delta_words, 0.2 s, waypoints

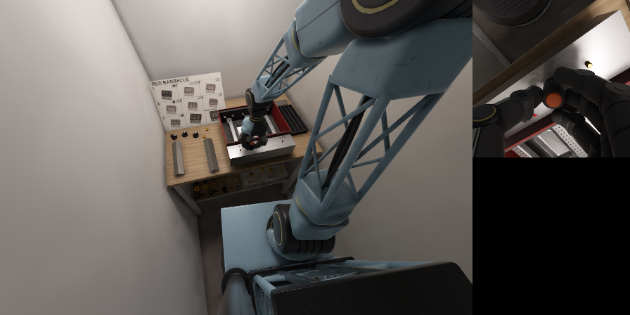R 84 648 497, 0 100 0, -91 0 41, 24, tips 0 -22 176, 30 12 175, 0 26 179, -30 12 175. Base. Camera 795, 0 84 54, 100 0 0

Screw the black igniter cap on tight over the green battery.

R left 2 up 1 near 1 tipaway 1 cw 23 close 15t500515494i500500500m500483495r500500500 B500500500
